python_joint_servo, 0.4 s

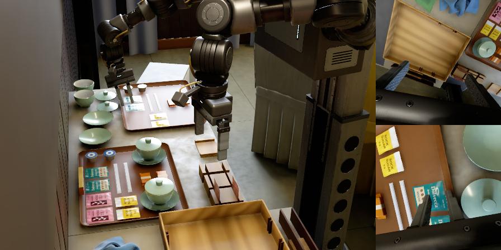R joints 72 45 -109 45 -64 35 16, 509 -486 33, -12 38 -92, 96 -20 -21, 28. L joints 124 38 -131 88 -73 27 134, 565 387 345, 0 0 -100, 0 -100 0, 110. Torso joints 806. Base. Camera 1005 1289 949, -34 -80 -49, -92 39 0
right.servo_j([1.256, 0.793, -1.897, 0.782, -1.123, 0.613, 0.283])
right.gripper.move(0.028)
left.servo_j([2.166, 0.666, -2.280, 1.537, -1.273, 0.466, 2.346])
left.gripper.move(0.110)
torso.move(0.806)
base.move(0.000, 0.000, 0.000)

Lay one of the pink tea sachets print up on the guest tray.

right.servo_j([1.299, 0.872, -1.806, 0.985, -1.172, 0.495, 0.376])
left.servo_j([2.168, 0.669, -2.280, 1.541, -1.274, 0.465, 2.347])
